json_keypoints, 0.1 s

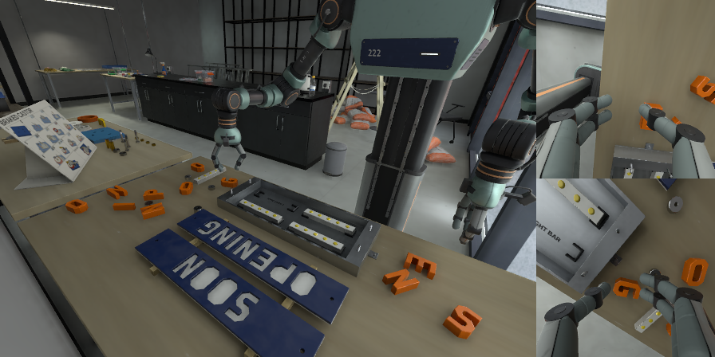R 396 -413 106, 2 -1 -100, 78 -63 2, 39, tips 0 -29 145, 12 27 147, -12 27 147. L 212 269 105, 0 0 -100, 97 23 0, 36, tips 0 27 145, 12 -26 147, -12 -26 147. Base. Camera 880 238 479, -65 -61 -46, -69 72 3
{"right": {"points": [394.1, -411.4, 226.4, 373.0, -394.3, 105.8, 419.0, -431.4, 107.1], "thumb": [0.0, -28.9, 145.4], "index": [11.5, 27.5, 147.0], "middle": [-11.5, 27.2, 147.2]}, "left": {"points": [212.1, 269.1, 225.1, 239.3, 275.6, 105.1, 184.5, 262.6, 105.2], "thumb": [0.0, 27.1, 145.4], "index": [11.5, -26.3, 146.6], "middle": [-11.5, -26.3, 146.8]}, "base": [0.0, 0.0, 0.000]}

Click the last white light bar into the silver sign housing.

{"right": {"points": [388.0, -471.4, 225.2, 372.8, -450.0, 104.4, 407.3, -498.2, 106.1], "thumb": [0.0, -28.8, 145.8], "index": [11.5, 27.6, 147.0], "middle": [-11.5, 27.4, 147.1]}, "left": {"points": [212.1, 268.8, 225.2, 239.1, 275.4, 105.1, 184.6, 262.4, 105.2], "index": [11.5, -26.2, 146.7], "middle": [-11.5, -25.9, 146.9]}}
